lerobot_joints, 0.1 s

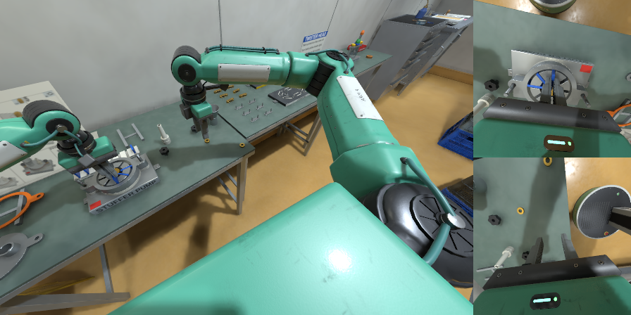R joints 97 36 -87 107 97 -95 -28, 547 -130 161, 0 0 -100, -99 -14 0, 38. L joints 89 42 -86 107 -90 94 -107, 560 181 101, 0 0 -100, -15 99 0, 5. Torso joints 576. Base. Camera 123 -36 522, 56 -31 -77, -48 -88 0
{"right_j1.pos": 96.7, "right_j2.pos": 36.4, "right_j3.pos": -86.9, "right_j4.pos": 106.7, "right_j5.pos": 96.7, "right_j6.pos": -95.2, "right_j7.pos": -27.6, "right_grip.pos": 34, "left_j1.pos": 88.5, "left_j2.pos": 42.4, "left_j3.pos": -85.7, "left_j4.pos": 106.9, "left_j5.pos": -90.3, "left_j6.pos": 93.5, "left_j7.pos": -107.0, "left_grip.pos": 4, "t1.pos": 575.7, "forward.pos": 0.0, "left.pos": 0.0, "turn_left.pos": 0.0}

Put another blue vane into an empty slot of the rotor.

{"right_j1.pos": 96.7, "right_j2.pos": 36.4, "right_j3.pos": -86.9, "right_j4.pos": 106.7, "right_j5.pos": 96.7, "right_j6.pos": -95.2, "right_j7.pos": -27.6, "right_grip.pos": 34, "left_j1.pos": 88.0, "left_j2.pos": 42.5, "left_j3.pos": -85.9, "left_j4.pos": 106.9, "left_j5.pos": -90.8, "left_j6.pos": 93.1, "left_j7.pos": -107.2, "left_grip.pos": 0, "t1.pos": 575.7, "forward.pos": -0.1, "left.pos": 0.0, "turn_left.pos": 0.0}
